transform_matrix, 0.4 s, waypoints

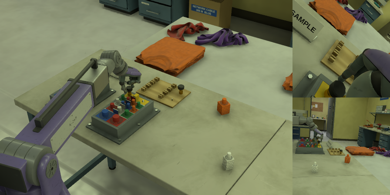R 605 426 102, 0 0 -100, 93 37 0, 14, tips 15 24 122, 15 72 123, 6 35 80, -8 30 75, -17 31 65. Base. Camera -58 -935 1115, 39 72 -58, 87 -50 -3
matrix: -0.369 0.929 0.003 0.605 0.929 0.369 -0.003 0.426 -0.004 0.002 -1.000 0.102; gripper: 0.014; thumb: 0.015 0.024 0.122; index: 0.015 0.072 0.123; middle: 0.006 0.035 0.080; ring: -0.008 0.030 0.075; little: -0.017 0.031 0.065
base: 0.000 0.000 0.000

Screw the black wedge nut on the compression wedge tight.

matrix: -0.369 0.929 0.003 0.605 0.929 0.369 -0.003 0.426 -0.004 0.002 -1.000 0.101; gripper: 0.000; thumb: -0.002 0.036 0.122; index: 0.032 0.061 0.123
